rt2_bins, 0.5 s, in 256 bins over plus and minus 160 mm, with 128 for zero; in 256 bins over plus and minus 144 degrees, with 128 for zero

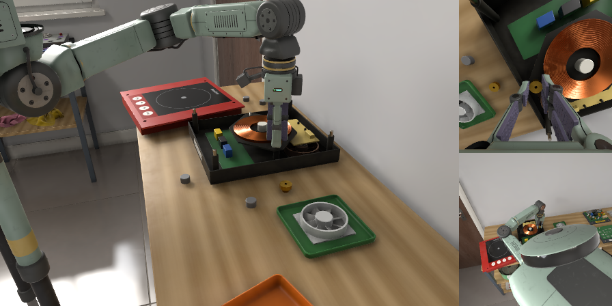R 592 -360 72, 0 -1 -100, 82 58 -1, 22. Base. Camera 15 -794 441, 61 62 -50, 70 -72 -3

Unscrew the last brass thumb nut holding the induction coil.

0 128 128 128 128 128 185 228 128 128 128
